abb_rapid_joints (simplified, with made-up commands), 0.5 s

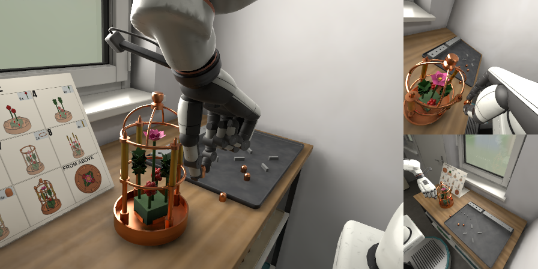R joints -30 1 119 -61 100 103, 440 75 173, 0 0 -100, -7 -100 0, 3, tips 21 48 176, 23 82 178, 9 64 90, -15 60 80, -31 60 72. Torso joints 466. Base. Camera 228 486 412, 44 -82 -36, -86 -50 11
MoveAbsJ [-29.6,1.4,119.1,-61.1,99.7,103.2], v10, fine, tool0;
g_MoveTo 3.0;
Set_thumb [20.9,48.5,176.0];
Set_index [23.4,81.5,177.8];
Set_middle [9.3,63.9,89.5];
Set_ring [-14.5,60.1,79.9];
Set_little [-31.3,59.6,72.3];
Set_torso [466.1];
Set_base [0.0,0.0,0.0];

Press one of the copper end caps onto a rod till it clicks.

MoveAbsJ [-26.6,8.6,98.0,-68.4,126.5,93.7], v200, fine, tool0;
g_MoveTo 0.0;
Set_thumb [23.3,63.8,171.4];
Set_index [25.3,67.3,173.0];
Set_middle [9.3,63.9,89.3];
Set_ring [-14.5,59.8,80.5];
Set_little [-30.7,59.5,72.1];
Set_base [0.0,-0.2,0.0];
